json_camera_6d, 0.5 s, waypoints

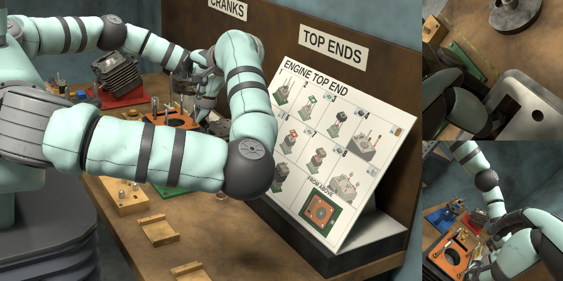R -38 -124 1143, -23 62 75, -41 -76 51, 53, tips 13 7 105, 20 72 106, 5 72 105. L -26 5 1494, 34 75 56, 83 -52 20, 9, tips 13 -30 102, 15 -52 104, 3 -50 104. Base. Camera 1477, 2 -90 -44
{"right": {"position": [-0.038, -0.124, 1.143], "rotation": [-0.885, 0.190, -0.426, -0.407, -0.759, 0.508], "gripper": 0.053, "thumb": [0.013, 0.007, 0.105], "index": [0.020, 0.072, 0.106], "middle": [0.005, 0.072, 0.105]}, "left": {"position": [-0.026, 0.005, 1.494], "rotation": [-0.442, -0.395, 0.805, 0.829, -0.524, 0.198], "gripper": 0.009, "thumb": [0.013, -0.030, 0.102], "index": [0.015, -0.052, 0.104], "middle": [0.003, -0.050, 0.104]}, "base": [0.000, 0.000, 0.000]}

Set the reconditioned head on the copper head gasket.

{"right": {"position": [-0.039, -0.123, 1.141], "rotation": [-0.885, 0.191, -0.425, -0.407, -0.759, 0.507], "gripper": 0.053, "thumb": [0.013, 0.007, 0.105], "index": [0.020, 0.072, 0.106], "middle": [0.005, 0.073, 0.105]}, "left": {"position": [-0.025, -0.020, 1.481], "rotation": [-0.450, -0.403, 0.797, 0.820, -0.541, 0.189], "gripper": 0.000, "thumb": [0.013, -0.054, 0.090], "index": [0.017, -0.031, 0.095], "middle": [0.004, -0.034, 0.095]}, "base": [0.000, 0.000, 0.000]}
